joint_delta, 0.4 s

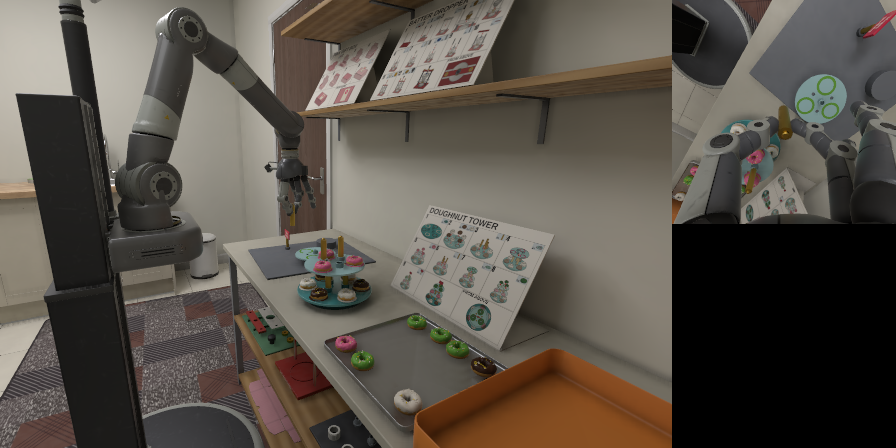R joints -29 13 -11 116 -11 58 -36, 497 152 1004, 2 2 -100, 81 58 3, 13, tips 0 -18 176, 30 95 176, 0 18 177, -30 97 176. Torso joints 741. Base. Camera 52 -991 1246, 46 85 -24, 88 -48 0

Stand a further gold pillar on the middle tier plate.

R585474456503495529413487t500508497i500500500m500487495r500500500 B500500500
